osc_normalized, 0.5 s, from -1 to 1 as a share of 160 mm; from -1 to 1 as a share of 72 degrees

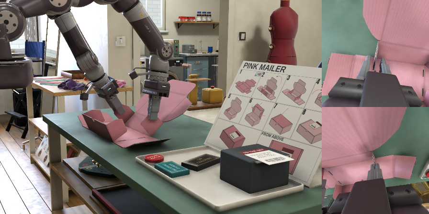R 520 -181 73, -17 -3 -99, 9 -100 2, 2. L 476 27 63, 54 4 -84, 8 -100 1, 30. Base. Camera -55 -1428 357, 43 88 -18, 90 -44 0

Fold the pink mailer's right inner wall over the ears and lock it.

[-0.055, -0.003, 0.002, 0.006, -0.102, 0.002, 1.00, -0.234, 0.011, 0.317, -0.019, 0.253, -0.001, 0.37, 0.000, 0.000, 0.000]
